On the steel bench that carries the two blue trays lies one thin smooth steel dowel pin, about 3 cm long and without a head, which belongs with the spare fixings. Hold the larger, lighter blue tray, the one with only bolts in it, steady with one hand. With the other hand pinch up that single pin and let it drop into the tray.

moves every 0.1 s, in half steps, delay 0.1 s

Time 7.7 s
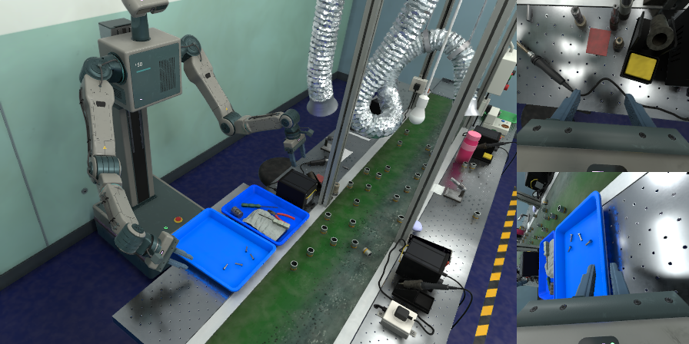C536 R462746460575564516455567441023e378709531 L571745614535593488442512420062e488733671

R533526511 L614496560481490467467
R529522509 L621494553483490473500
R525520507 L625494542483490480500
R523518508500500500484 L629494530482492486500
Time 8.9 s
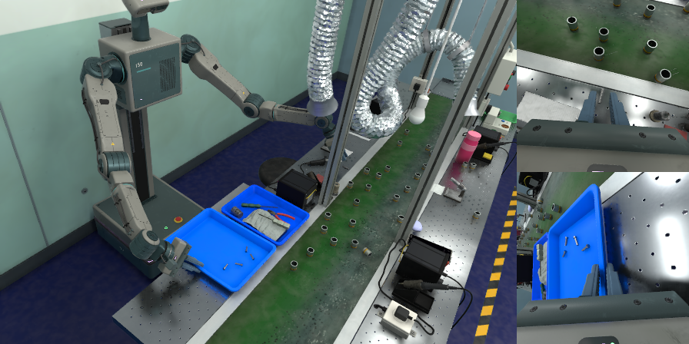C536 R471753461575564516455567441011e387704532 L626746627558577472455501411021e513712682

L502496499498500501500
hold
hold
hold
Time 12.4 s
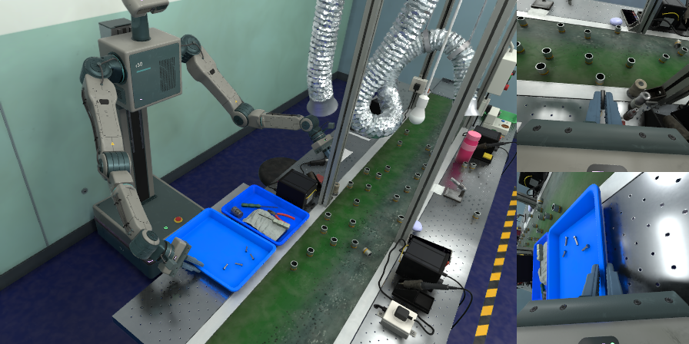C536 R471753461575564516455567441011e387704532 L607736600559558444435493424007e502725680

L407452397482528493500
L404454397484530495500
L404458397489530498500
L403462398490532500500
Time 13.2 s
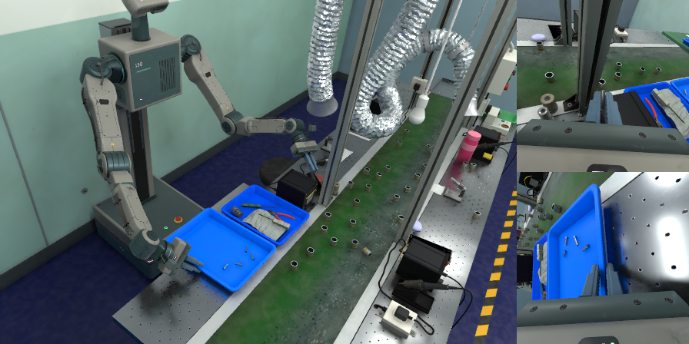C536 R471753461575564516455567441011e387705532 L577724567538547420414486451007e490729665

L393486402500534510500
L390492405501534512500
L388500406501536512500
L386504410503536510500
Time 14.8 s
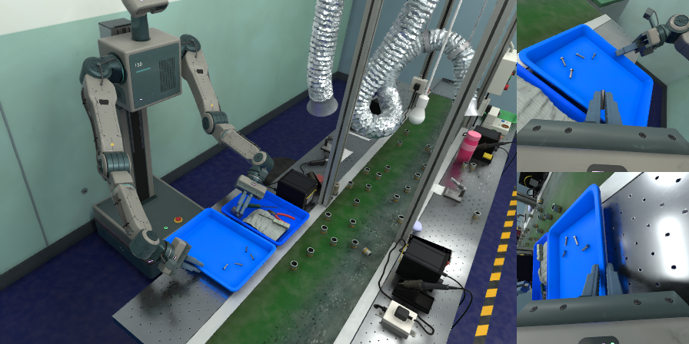C536 R471753461575564516455567441011e387705532 L498737511460554426410462521007e470709628

L431538481505514504500
L450530490505510504500
L469516495
hold
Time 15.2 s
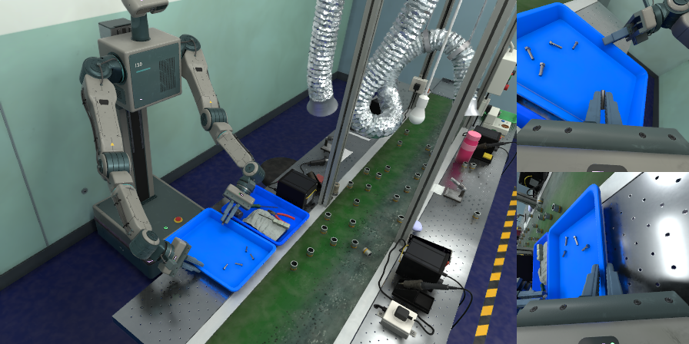C536 R471753461575564516455567441011e387705532 L486745507452556432413459527007e469702624

hold
hold
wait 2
L498496507
L499494508
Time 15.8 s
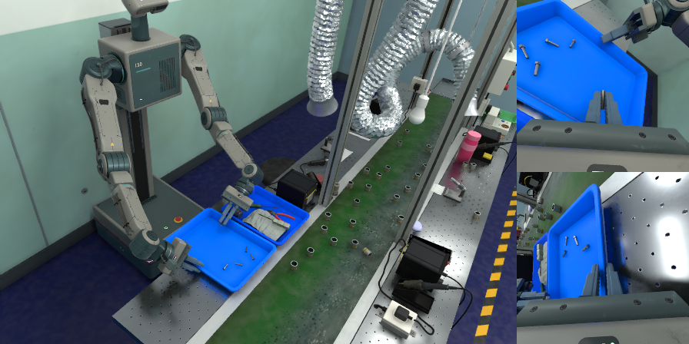C536 R471753461575564516455567441011e387705532 L485745506452556432413458527007e469700623

hold
hold
hold
L499496506500500500519
hold
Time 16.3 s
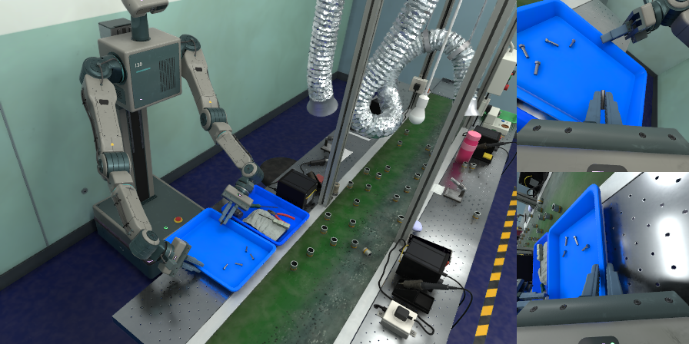C536 R471753461575564516455567441011e387705532 L485745507452556432413458527007e469702623

hold
L498496504
hold
hold
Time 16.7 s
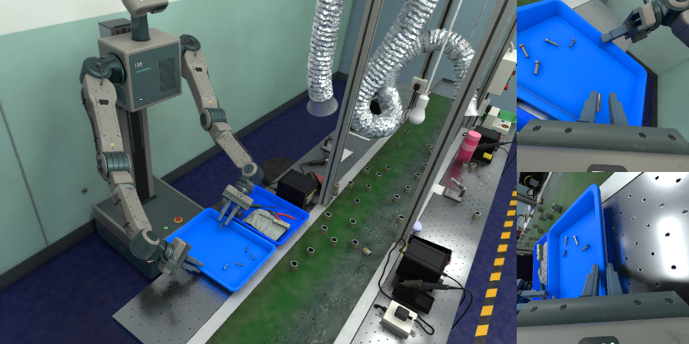C536 R471753461575564516455567441011e387705532 L485745507452556432413458527025e468702623

hold
hold
R498498504500500500512 L509490506499498498514
L523480511498496497500
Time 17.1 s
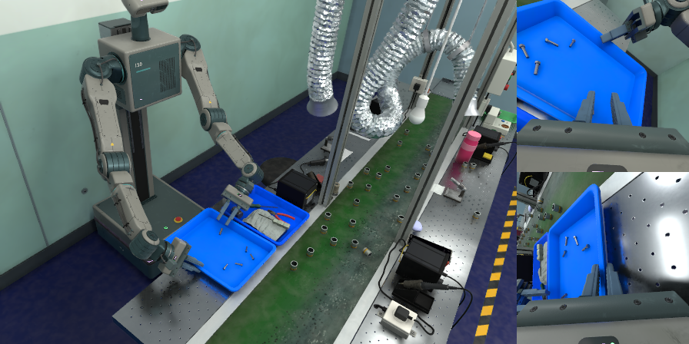C536 R471753461575564516455567441011e387705532 L485745507452556432413458527035e468702623

L542468516495492496500
R497496502 L558460522495490496500
R488484501 L570456528494486495500
R477472499 L575452531494484495500
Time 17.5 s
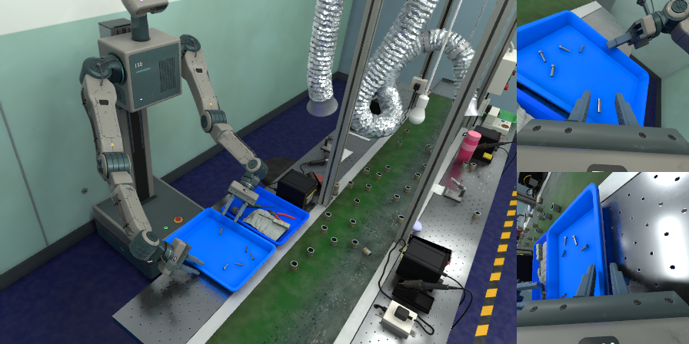C536 R470754461575564516455567441023e387705532 L493740509456555429411461524040e469705625

R460456497 L576456536494482495500
R448442494500500500522 L577458538494482495500
R444432491 L576462539494482495500
R447430492 L574468540495482494500
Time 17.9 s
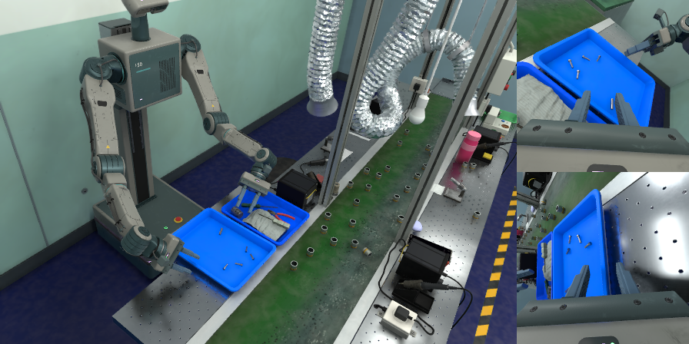C536 R464747460575564516455567441045e382708532 L506733514466554423408464516040e471710630

R456436495 L562472534495484494500
R468448497 L547480527496488495500
R480466500 L527488517
L512492509
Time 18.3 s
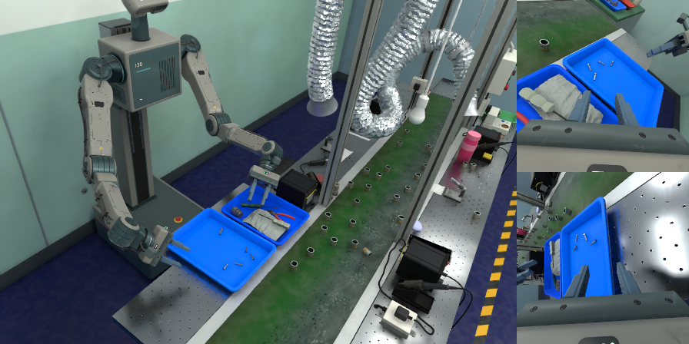C536 R458738458575565516455567441045e375709530 L515730519474553420406467509040e474714634

hold
hold
hold
hold
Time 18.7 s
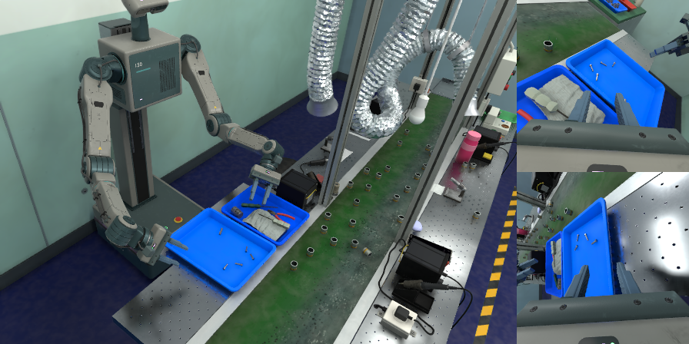C536 R456736458575564516455567441045e374709530 L517729520475553419406468508040e474714634

hold
hold
hold
hold
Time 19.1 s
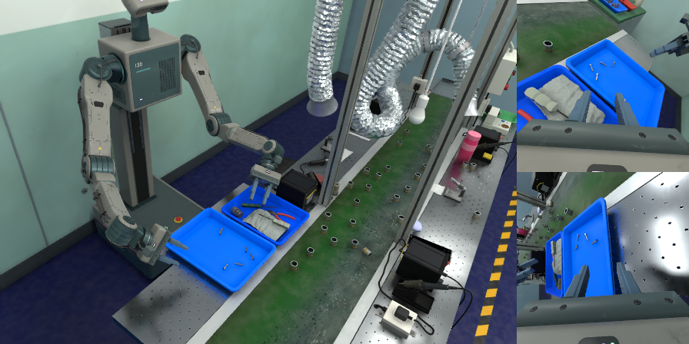C536 R456736458575564516455567441045e374709530 L517729520475553419406468508040e474714634

hold
hold
hold
hold
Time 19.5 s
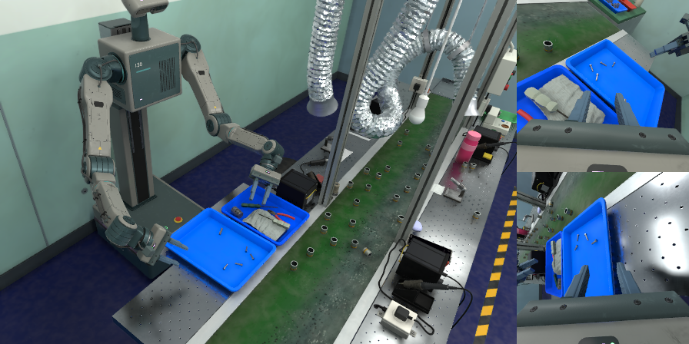C536 R456736458575564516455567441045e374709530 L517729520475553419406468508040e474714634

done
